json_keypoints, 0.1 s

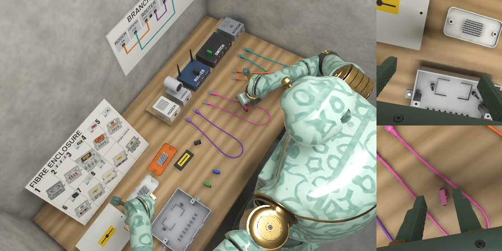R 372 -240 88, 32 -14 -94, -40 -92 0, 36. L 417 385 157, 27 0 -96, 0 -100 0, 110. Base. Camera 40 399 1303, 34 -30 -89, -81 -58 -11
{"right": {"points": [333.3, -223.5, 200.0, 382.7, -214.7, 87.5, 360.3, -266.0, 87.6]}, "left": {"points": [385.1, 384.6, 273.1, 417.0, 319.6, 157.4, 417.1, 449.6, 157.4]}, "base": [0.0, 0.0, 0.000]}

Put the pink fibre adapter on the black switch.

{"right": {"points": [330.9, -223.3, 187.8, 380.1, -214.4, 75.1, 357.7, -265.7, 75.2]}, "left": {"points": [385.2, 384.6, 273.1, 417.2, 319.6, 157.4, 417.2, 449.6, 157.4]}, "base": [0.1, 0.0, 0.000]}
